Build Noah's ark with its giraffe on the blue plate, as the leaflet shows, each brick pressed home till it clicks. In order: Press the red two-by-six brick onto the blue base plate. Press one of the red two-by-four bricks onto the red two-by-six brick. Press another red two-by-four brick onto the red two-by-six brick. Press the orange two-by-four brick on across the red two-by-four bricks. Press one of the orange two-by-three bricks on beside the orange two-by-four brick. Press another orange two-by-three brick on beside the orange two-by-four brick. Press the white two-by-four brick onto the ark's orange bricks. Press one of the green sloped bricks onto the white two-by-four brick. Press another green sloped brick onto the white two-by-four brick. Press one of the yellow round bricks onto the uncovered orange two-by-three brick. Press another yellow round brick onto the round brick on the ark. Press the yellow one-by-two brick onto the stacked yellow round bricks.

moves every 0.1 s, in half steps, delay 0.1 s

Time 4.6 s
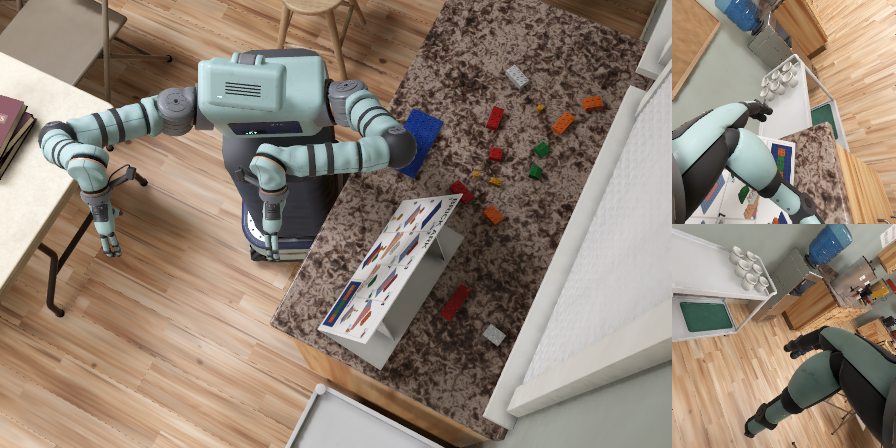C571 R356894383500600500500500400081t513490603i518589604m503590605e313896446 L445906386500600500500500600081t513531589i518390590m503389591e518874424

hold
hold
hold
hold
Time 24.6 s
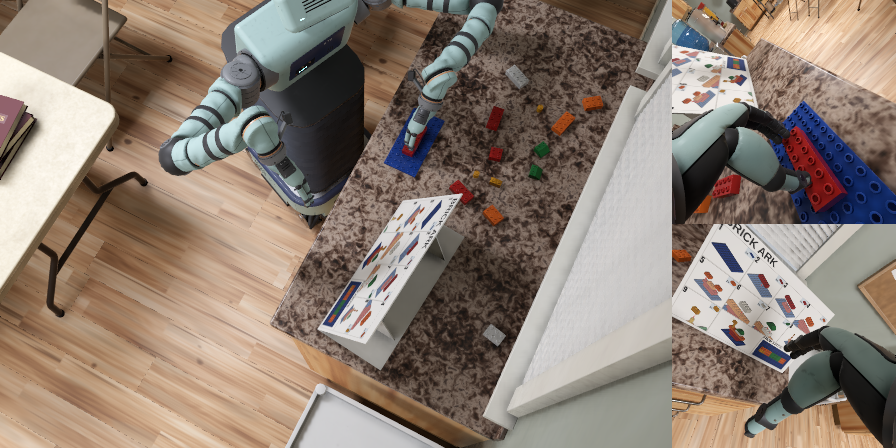C571 R460894409500600500562500422081t513490603i518589604m503590605e387896432 L534954469501600500547500588046t513489605i517432605m503430605e583920552

L502498504i500499500
L502502504
L499506502e500500500
L499506502
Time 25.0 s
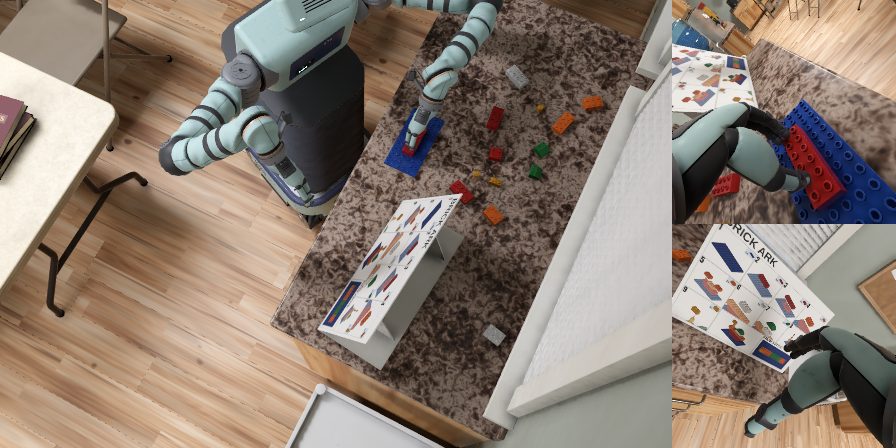C571 R460894409500600500562500422081t513490603i518589604m503590605e387896432 L535955470501600500547500588046t513489605i518431605m503431605e583920552

L498506503
L498508503
L501508503
L501510503
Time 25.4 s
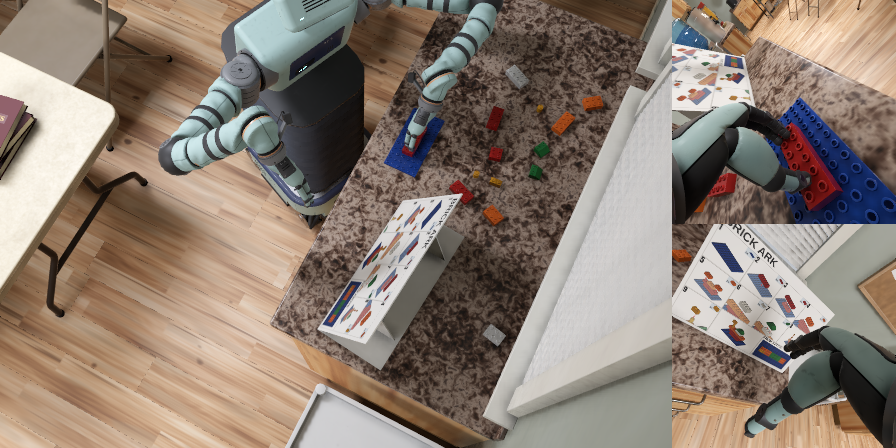C571 R460894409500600500562500422081t513490603i518589604m503590605e387895432 L535957470501600500547500588046t513490605i518431605m503431605e583920553

L501512503
L502516501
L502518501
L502520501m500499502
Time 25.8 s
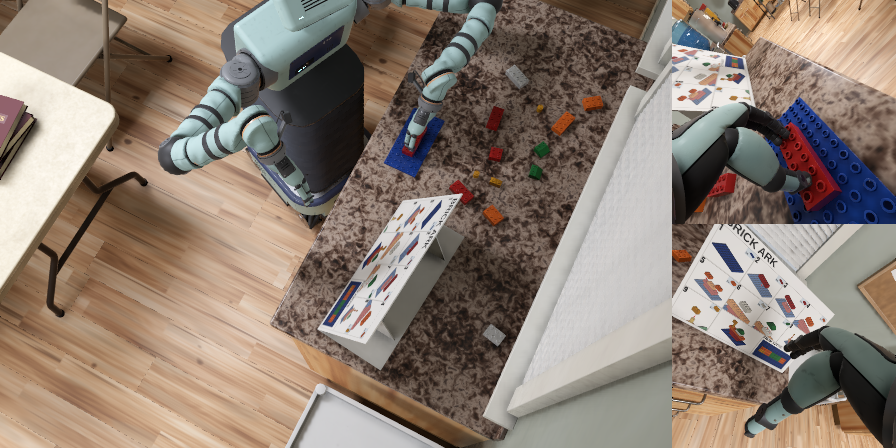C571 R460894410500600500562500422081t513490603i518589604m503590605e387895432 L534957470501600499547501588046t513490605i517431605m503432604e583921553

L502516501i501500500
L501494503
L501472503
L501470503t499500500m501499501
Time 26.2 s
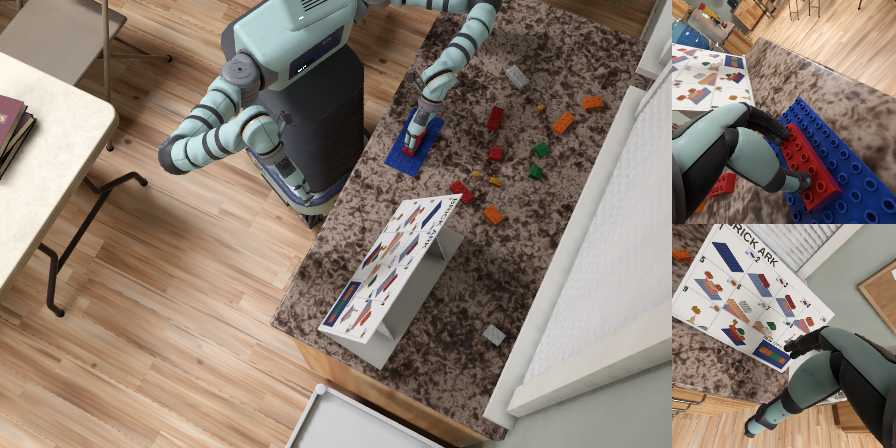C571 R460894409500600500562500422081t513490603i518589604m503590605e387896432 L535957470501600500547500588046t513490605i518431605m503431605e583921552

Lm501500500
Lm500500499
Li499500500
hold
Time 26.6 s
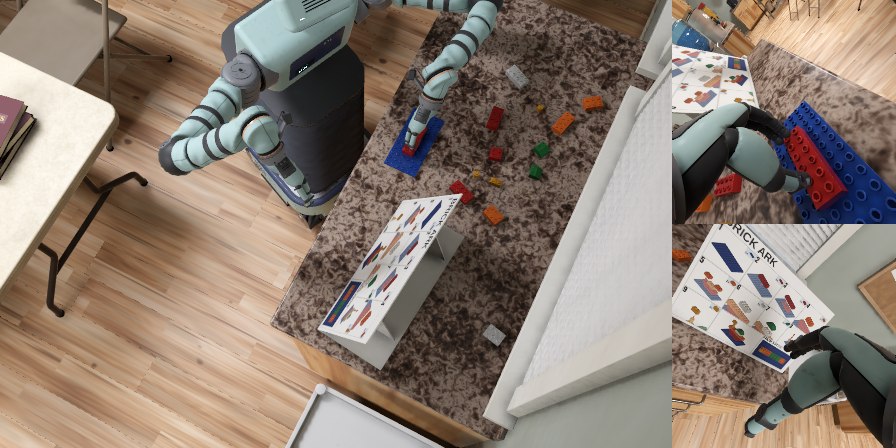C571 R460894409500600500562500422081t513490603i518589604m503590605e387895432 L535953470501600500547500588046t512490605i518431605m504431606e583918553

L500504500496500502500
L502510501492500505500
L501512503
L501510503
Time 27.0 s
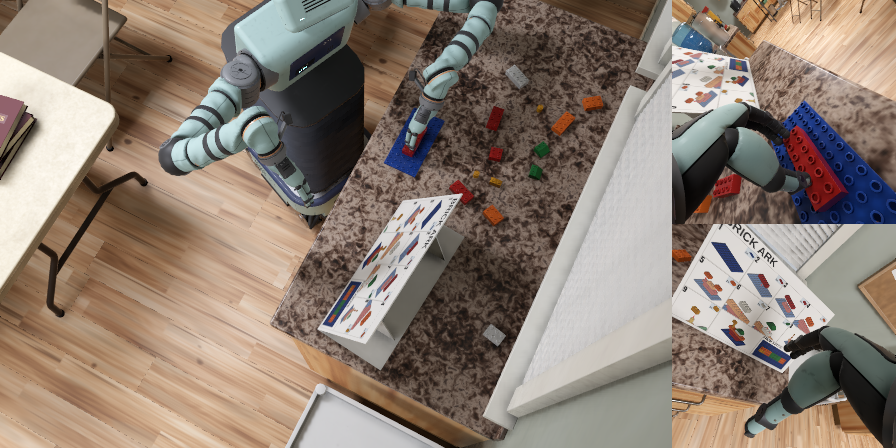C571 R460894409500600500562500422081t513490603i518589604m503590605e387895432 L535955469499600497547503588046t512490605i517431605m504431605e583920554

L499508502
L499506502
L499508502
L501510503t501500500
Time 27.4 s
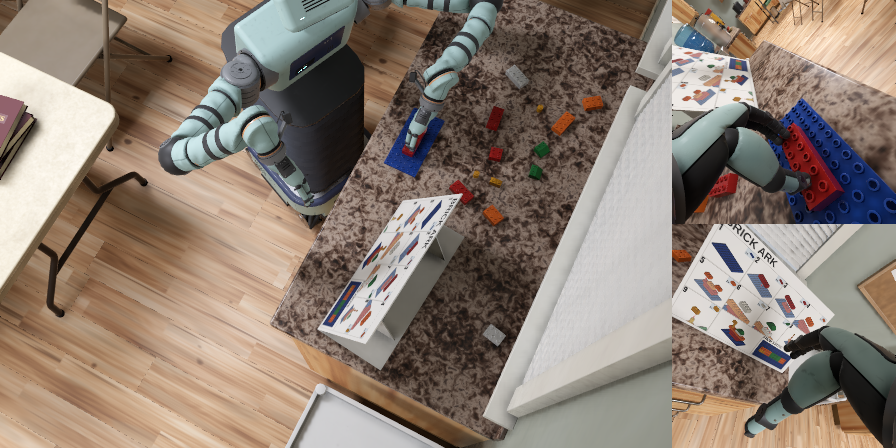C571 R460894409500600500562500422081t513490603i518589604m503590605e387895432 L535957470499600497547503588047t512490604i517431605m503431605e583922554

L501512503
L502516501t501499500m500501500
L502520501
L502524501
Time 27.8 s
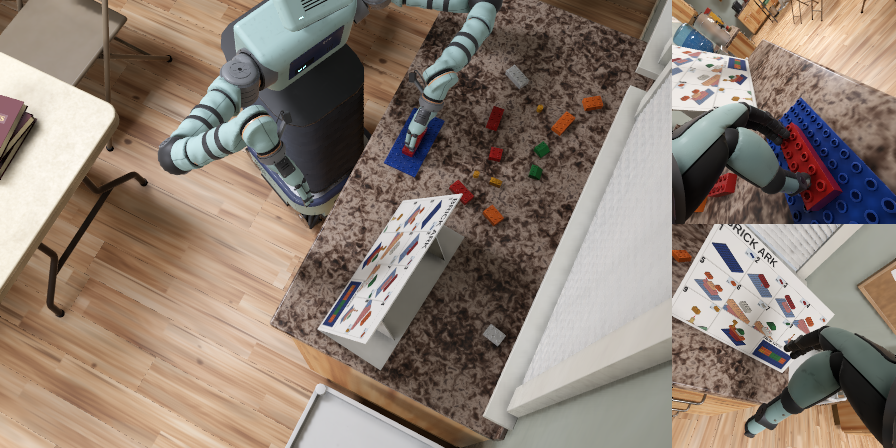C571 R460894410500600500562500422081t513490603i518589604m503590605e387895432 L535957470499600497547503588047t512491604i517431605m503431605e583922554

L502526501
L502530501t502498501i501500500
Lm500500501
L502526501t502498502
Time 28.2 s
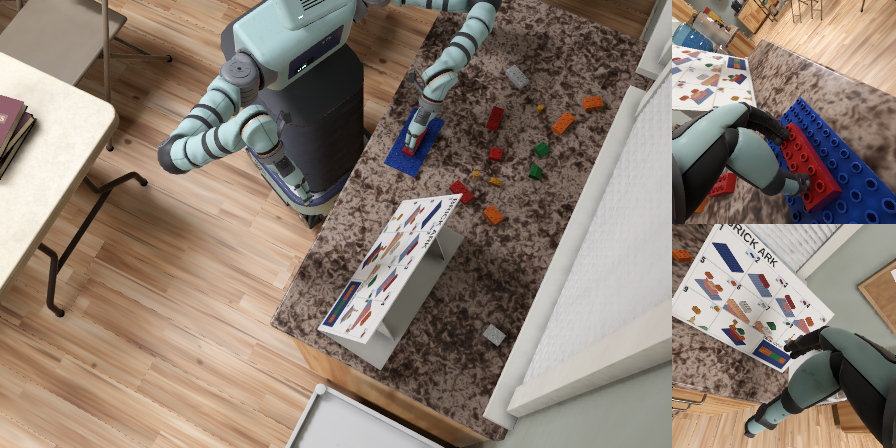C571 R460894410500600500562500422081t513490603i518589604m503590605e387896432 L535957470500600497547503588047t512491603i517431605m503432605e583922554

L502502501
L502480501
L501476503t502498501
L497484505
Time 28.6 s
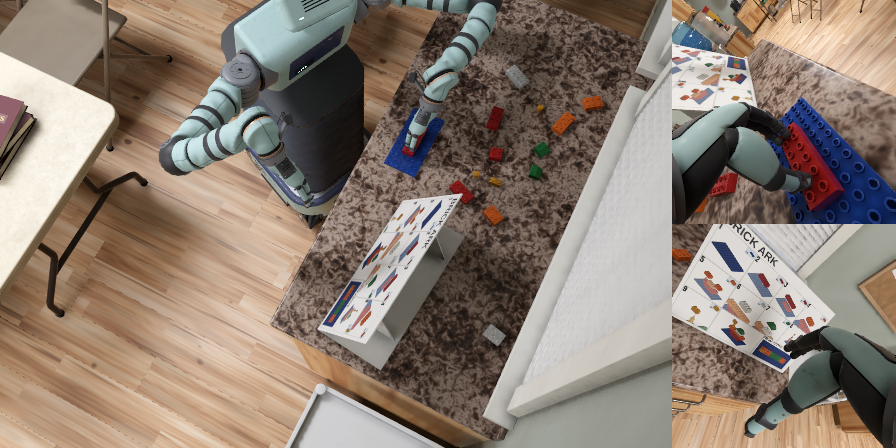C571 R460894409500600500562500422081t513490603i518589604m503590605e388896432 L535957469499600498547502588047t513491605i518431605m503431605e583921553

Lt499500499
hold
Lt499501499
L497500498506500497500
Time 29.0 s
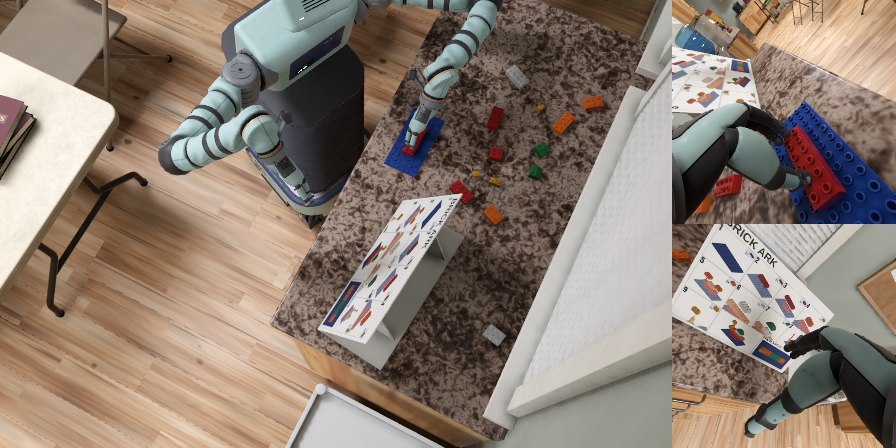C571 R460894410500600500562500422081t513490603i518589604m503590605e387895432 L535954470499600497547503588045t513489605i518431605m503431606e583920554

L492502498513500494500
L494504499510500494500
L496506502
L498506503
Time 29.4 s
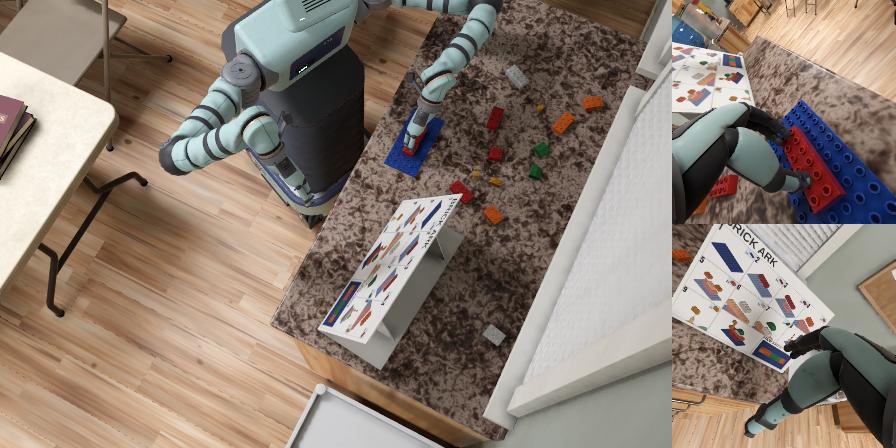C571 R460894409500600500562500422081t513490603i518589604m503590605e387895432 L534955469502600503547496588046t513490604i518431605m503431606e582919550

L501506503
L501508503
L499510502i499500500m500499500
L500512500
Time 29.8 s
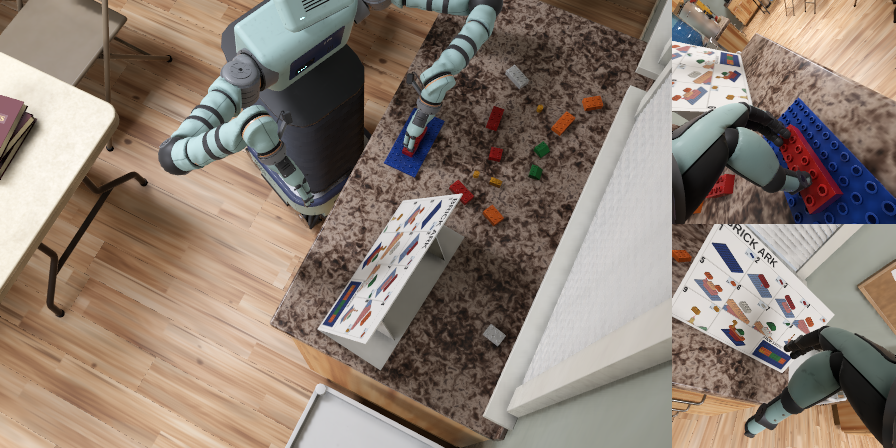C571 R460894410500600500562500422081t513490603i518589604m503590605e387895432 L534957469502600503547496588045t513490604i518432605m503433605e583919550

L500514500i500498500
L499518502m500497501
L501520503i500497501
L501524503i500496501m501496502
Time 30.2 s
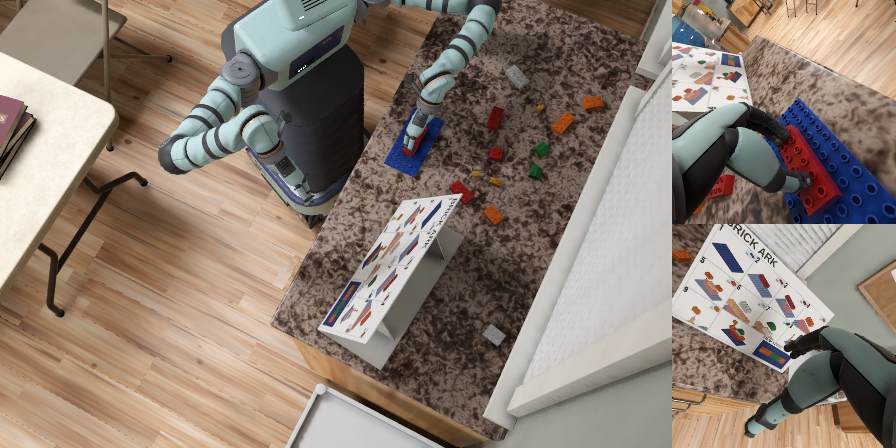C571 R460894410500600500562500422081t513490603i518589604m503590605e387895432 L534957469502600502547498588044t513490604i517434605m503434604e583920551

L502526501i500496501m501496502
L502528501i500495501m501495502
L500524500
L500500500i500494501m501494503
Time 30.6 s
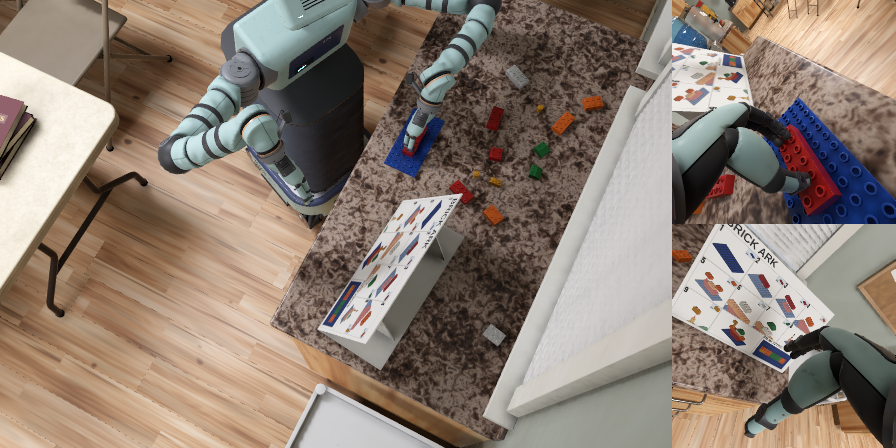C571 R460894410500600500562500422081t513490603i518589604m503590605e387896432 L534957469501600501547499588044t512490604i517434605m503433604e583921551

L500476500
L499474502i500495500
Li500501499m500500499
Li500503499m499503498
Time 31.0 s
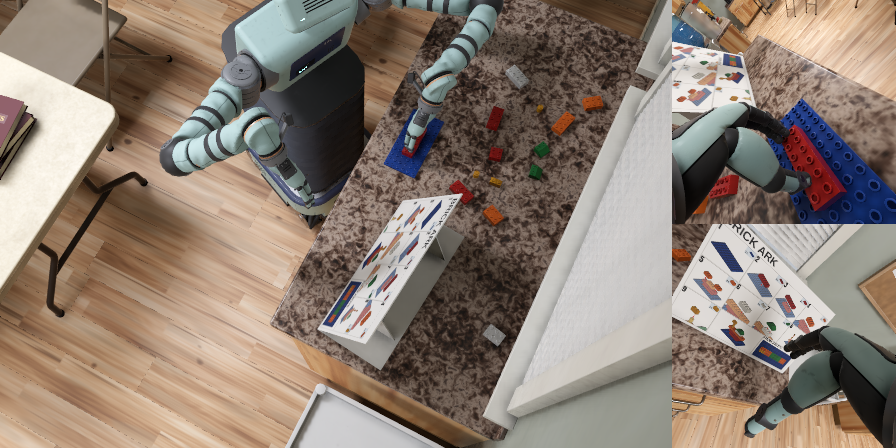C571 R460894409500600501562501422081t513490603i518589604m503590605e387896432 L534954469502600503547496588050t513490604i518428606m504428607e582918550

Lm499503499
hold
L500498500m500501500
L501498498
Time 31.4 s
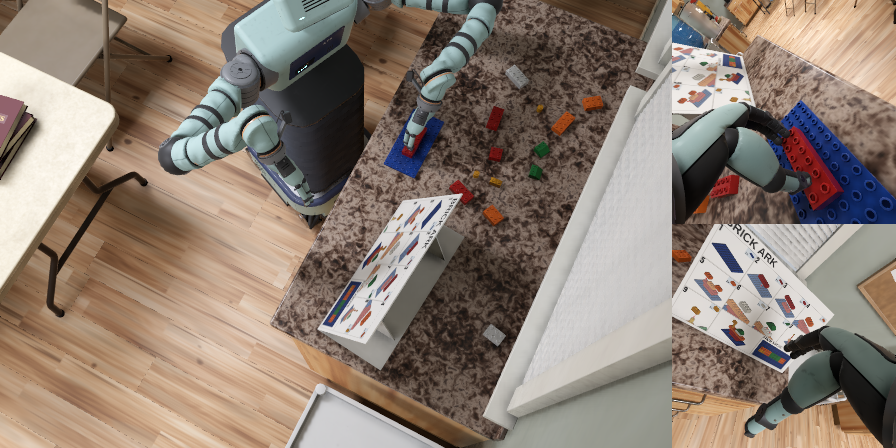C571 R460894410500600500562500422081t513490603i518589604m503590605e387895432 L534954469502600503547496588047t513490604i517431605m503431605e582918550

hold
hold
hold
hold
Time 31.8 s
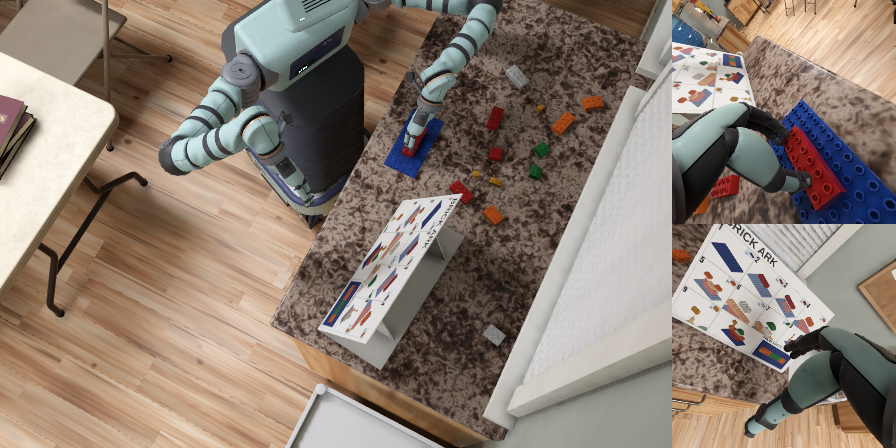C571 R460894409500600500562500422081t513490603i518589604m503590605e387895432 L534954469502600503547496588047t513490604i517431605m503431605e582918550

L507484492500504500500
L516470481500506500500
L533476459499512502500
L550486439497518501500
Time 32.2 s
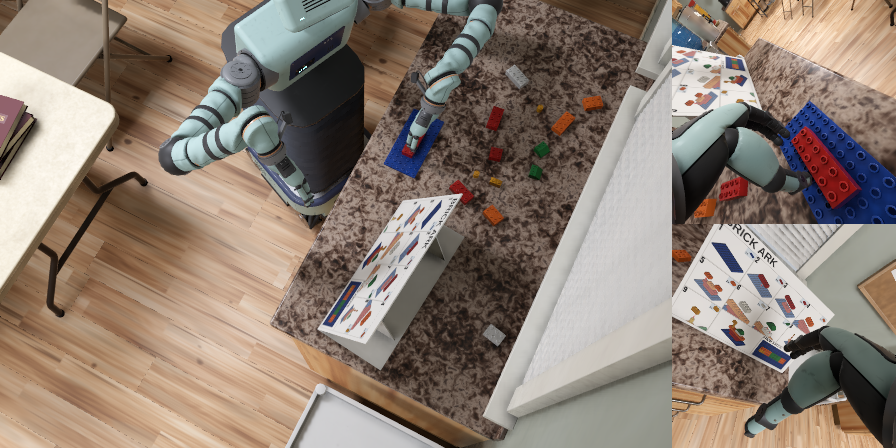C571 R460894409500600500562500422081t513490603i518589604m503590605e387895432 L537950465502600503550496586047t513490604i517431605m503431605e582917548

L558498430497520501500
L563504425497522501500
L563508425497522501500
L560512426498520499500
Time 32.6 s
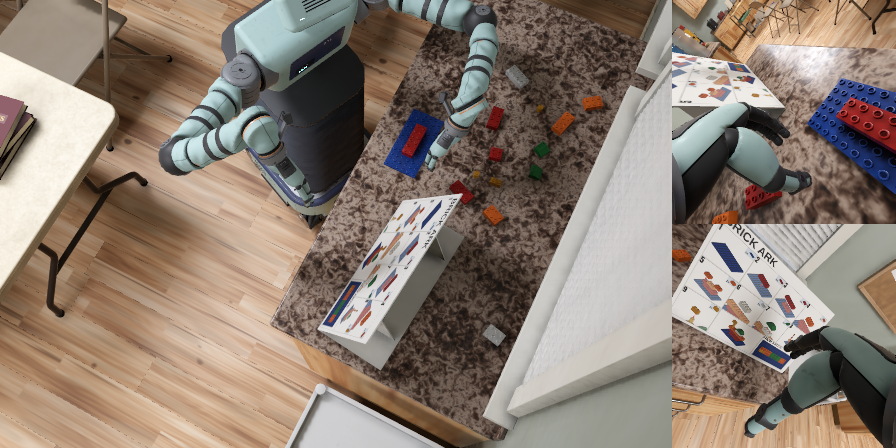C571 R460894409500600500562500422081t513490603i518589604m503590605e387895432 L548950451501600502562498578047t513490604i517431605m503431605e578921537

L554514432497520498500
L548514442496520500500
L535510460497516501500
L521506476498512499500
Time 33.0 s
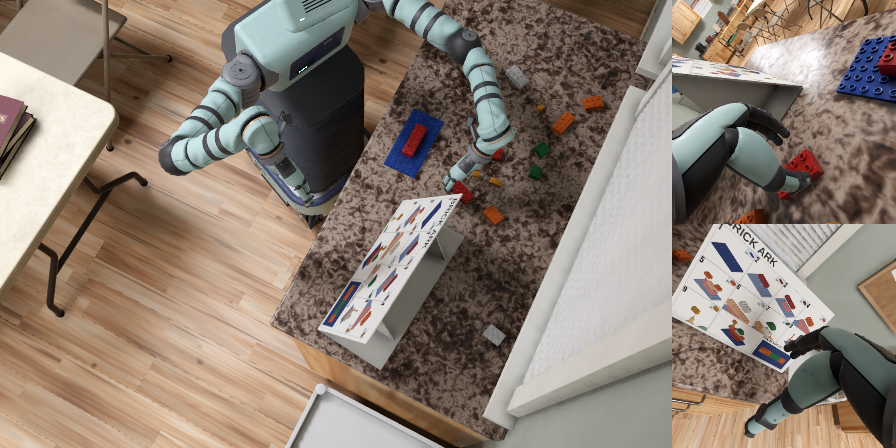C571 R460894409500600500562500422081t513490603i518589604m503590605e387895432 L562953434499600501575500566047t513490604i517431605m503431605e567923519

L511502490
L502498501
hold
hold
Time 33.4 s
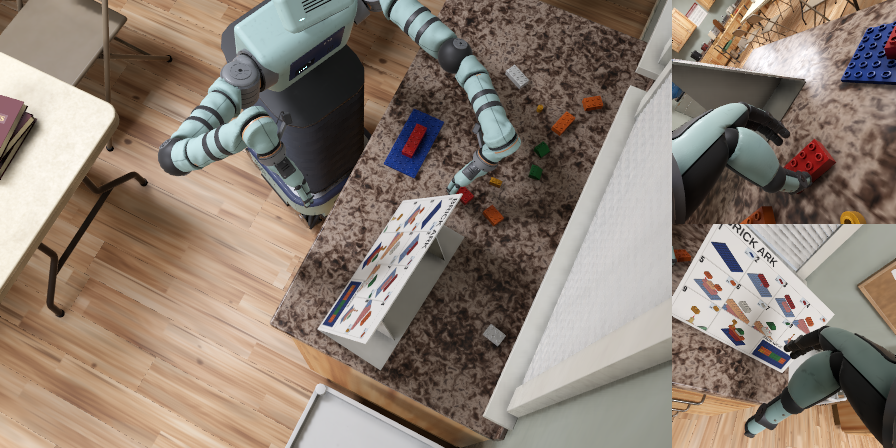C571 R460894409500600500562500422081t513490603i518589604m503590605e387895432 L563954432500600500578500563047t513490604i517431605m503431605e560921512

hold
hold
L499496506
L497496510
hold
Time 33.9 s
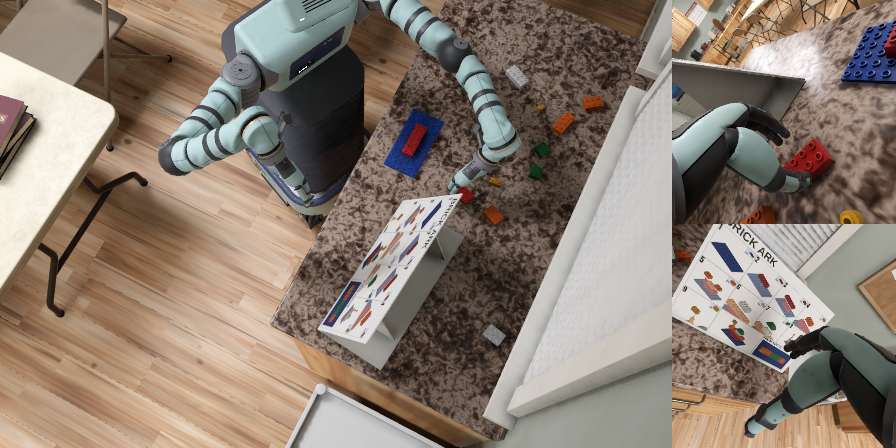C571 R460894409500600500562500422081t513490603i518589604m503590605e387895432 L564954432500600500577500563047t513490604i517431605m503431605e561921513

hold
hold
hold
L500510504500502500500t500495500i500505500m500505500
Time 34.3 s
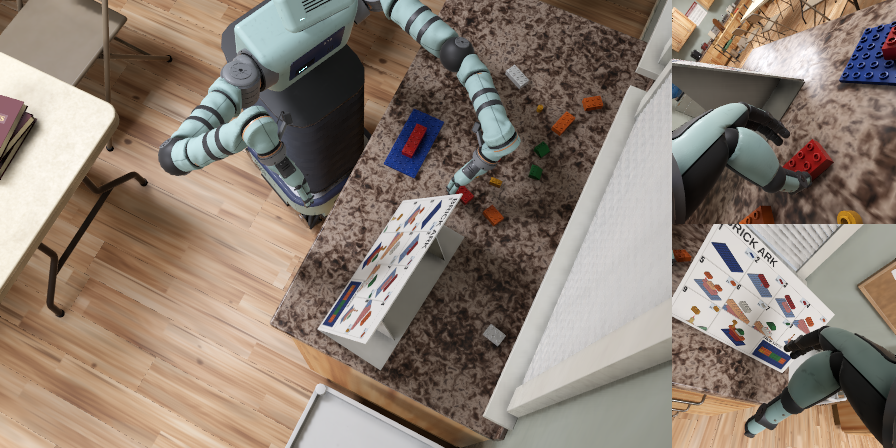C571 R460894409500600500562500422081t513490603i518589604m503590605e387895432 L563954432500600500577500563047t513490604i517431605m503431605e561922513

L500524507
L500530507t500495500i500505500m500505500
L500528504497500501500t500496500i500505500m500505500
L498518503t500496500i500505500m500505500
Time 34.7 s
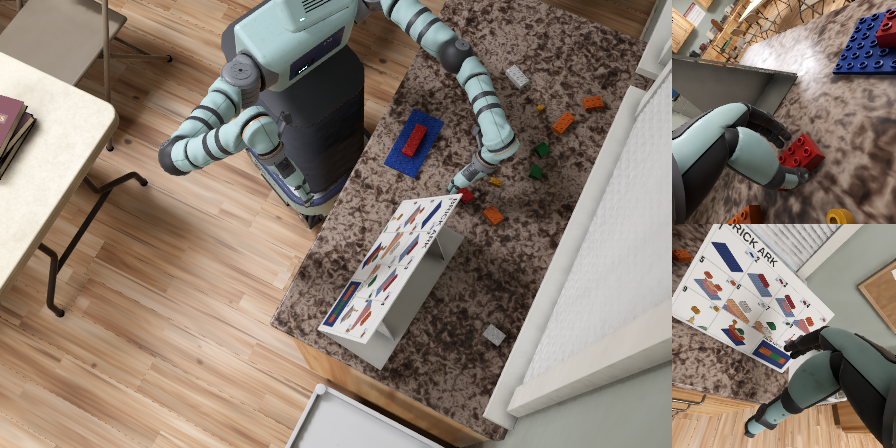C571 R460894409500600500562500422081t513490603i518589604m503590605e387895432 L564960432500600500578500563036t513485604i517436605m503436605e562924514

L499508506t500496500i500504500m500505500
Lt500496500i500504500m500505500
Lt500501500i500504500m500501500
L500498504t500496499i500502499m500501499
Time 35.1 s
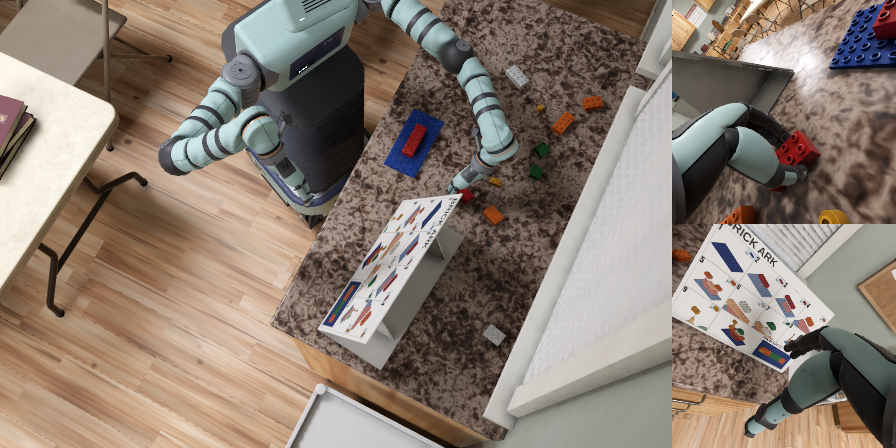C571 R460894409500600500562500422081t513490603i518589604m503590605e387895432 L564962432500600499578501563029t513482605i517440605m503441606e562926515

L500496504t501488497i500506498m500503498
L500486504t501480495i500510497m500506498
L500476504t501480494i500511497m500507498
L498466503i500512497
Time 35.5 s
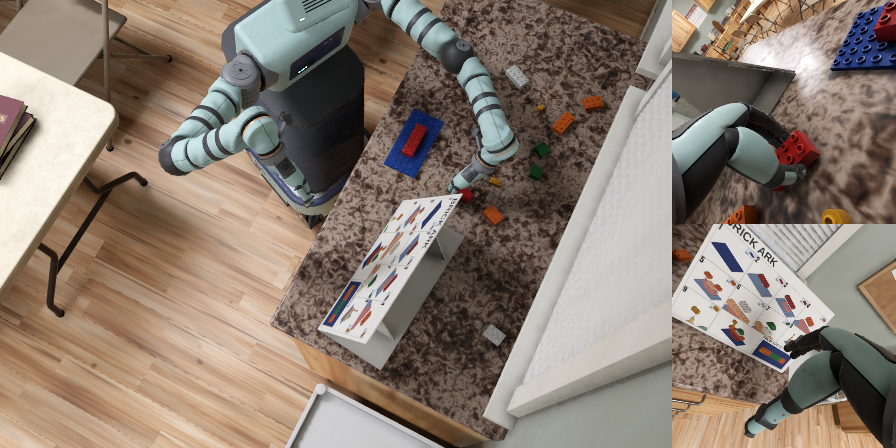C571 R460894409500600500562500422081t513490603i518589604m503590605e387895432 L564960432500600499578501563027t513481604i518442605m503441605e562926514

L498460503m500508498
L499468506t502481495
L499480506
hold
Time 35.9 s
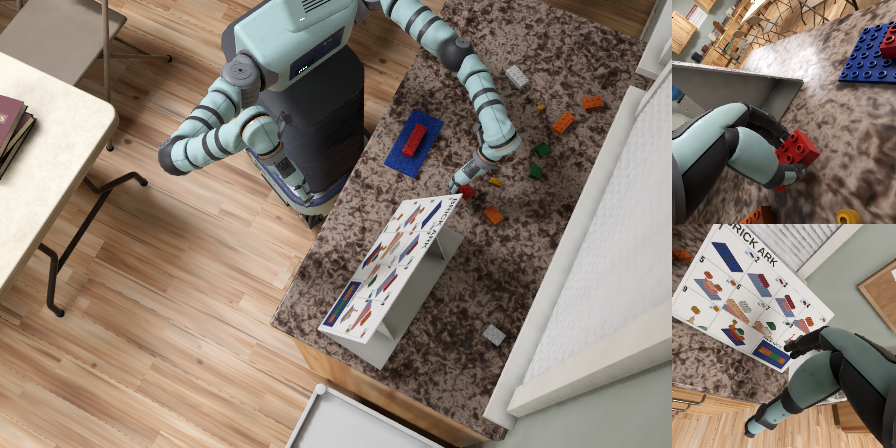C571 R460894409500600500562500422081t513490603i518589604m503590605e387895432 L564954433500600499578500563026t513481604i518442605m503442605e562922514

hold
hold
L495494513500490500500
L490494522500480500500
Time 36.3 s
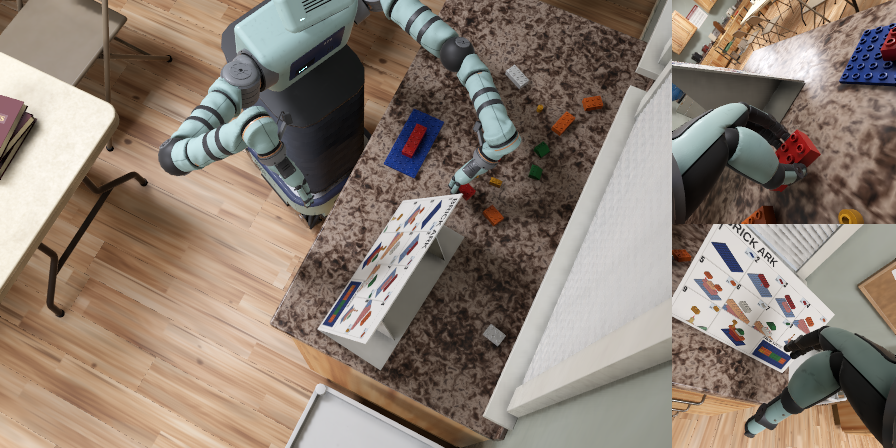C571 R460894409500600500562500422081t513490603i518589604m503590605e387895432 L564953432500600499578501563026t513481604i518442605m503442605e562922514

L486494527500472500500e544504552
L484492530500466500500
L481492533500462500500
L478490533499462502500
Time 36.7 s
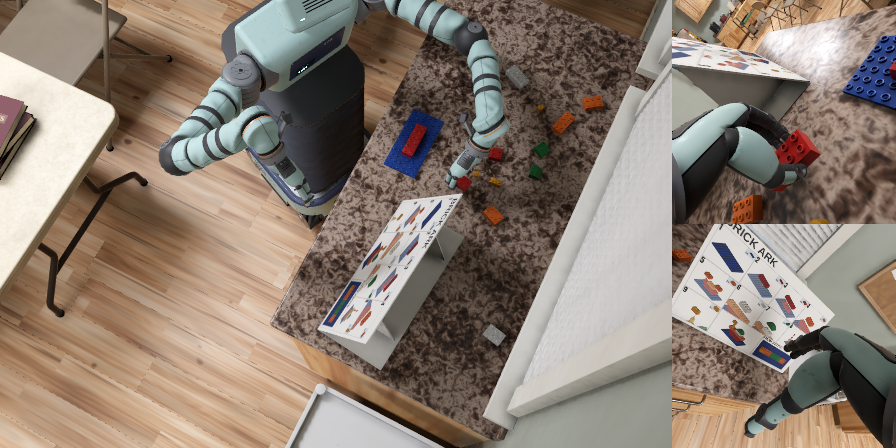C571 R460894409500600500562500422081t513490603i518589604m503590605e387896432 L560952438501600500560500580026t513481604i518442605m503442605e572922525

L480492534499464502500
L479492536500464500500
L479490536500462500500
L479490536499462502500
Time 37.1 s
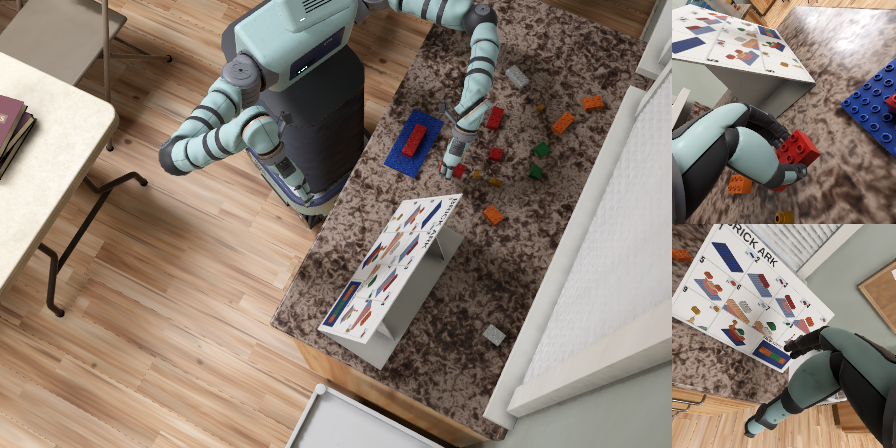C571 R460894409500600500562500422081t513490603i518589604m503590605e387896432 L555951445501600499535500594026t513481604i518442605m503442605e578919537

L477490535499464502500
L477490535500464500500
L479490536502462501500
L479492536502462501500
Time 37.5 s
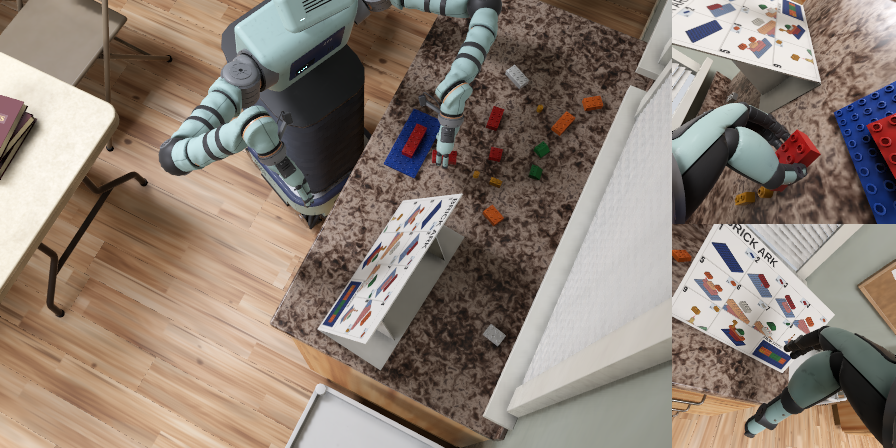C571 R460894409500600500562500422081t513490603i518589604m503590605e387896432 L551950453501600499507501600026t513481604i518442605m503442605e580913544

L477492535500464500500
L477492535500464500500
L480494534500462500500
L478494533500462500500
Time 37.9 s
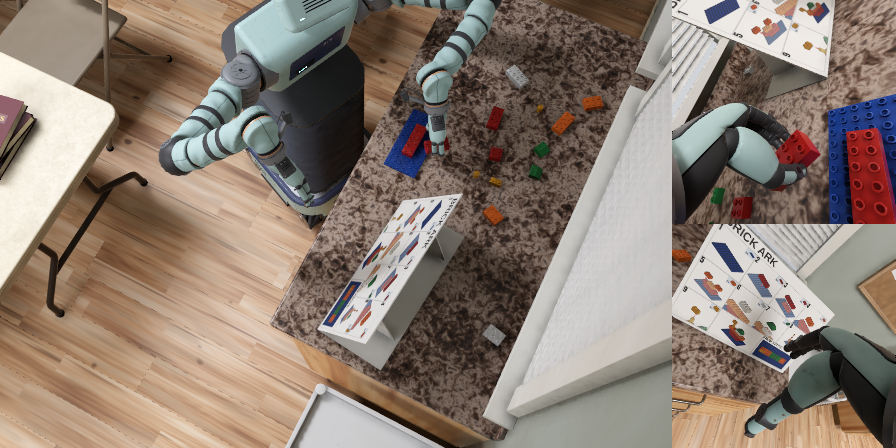C571 R460894409500600500562500422081t513490603i518589604m503590605e387896432 L546949460502600499478501598026t513481604i518442605m503442605e580907547

L479494532502462501500
L482496531502462501500
L483496529500462500500
L481498528500462500500
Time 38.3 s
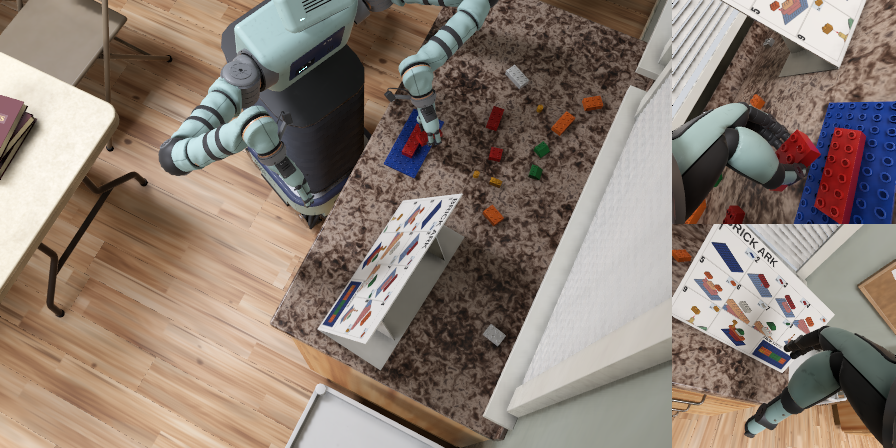C571 R460894409500600500562500422081t513490603i518589604m503590605e387896432 L542948467502600500451501587026t513481604i518442605m503442605e578900546

L483500525502462501500
L487502522502462501500
L488502521500464500500
L490504517501464498500
